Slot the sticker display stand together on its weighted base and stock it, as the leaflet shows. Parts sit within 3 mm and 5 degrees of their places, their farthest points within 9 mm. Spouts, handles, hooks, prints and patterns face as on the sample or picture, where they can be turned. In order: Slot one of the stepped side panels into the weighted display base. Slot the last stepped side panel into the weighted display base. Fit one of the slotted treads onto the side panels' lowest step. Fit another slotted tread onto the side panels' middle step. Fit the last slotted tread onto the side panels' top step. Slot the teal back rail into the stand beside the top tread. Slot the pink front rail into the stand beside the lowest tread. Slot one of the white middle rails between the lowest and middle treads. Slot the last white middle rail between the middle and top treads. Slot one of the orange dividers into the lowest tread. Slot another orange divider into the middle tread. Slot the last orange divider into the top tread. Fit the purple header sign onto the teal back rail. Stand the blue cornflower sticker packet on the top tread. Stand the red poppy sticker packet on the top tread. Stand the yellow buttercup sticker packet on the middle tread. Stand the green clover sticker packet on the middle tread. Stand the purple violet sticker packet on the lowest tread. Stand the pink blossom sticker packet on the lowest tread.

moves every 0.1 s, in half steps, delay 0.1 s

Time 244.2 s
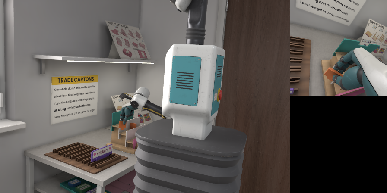C508 R476591629481598502455489589001t515538624i523554625m506553625r490543556l478541551e565572571

R508460556508538501500
R508462558508538501500
R508466556508536499500
R508470556508536499500
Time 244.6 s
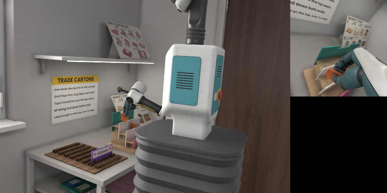C508 R479582644482597513484484597001t515538624i523554625m506553625r490543556l478541551e557571575

R506474556508536499500
R508476558508538499500
R508476558509538497500
R508478558509538497500
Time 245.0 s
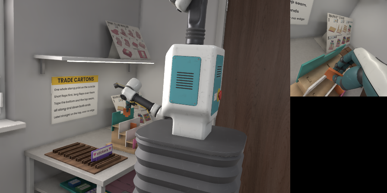C508 R480577657487596523510479597001t515538624i523554625m506553625r490543556l478541551e545568576

R508480558509536497500
R508484558508536499500
R507502550506534499500
R505524540506528499500
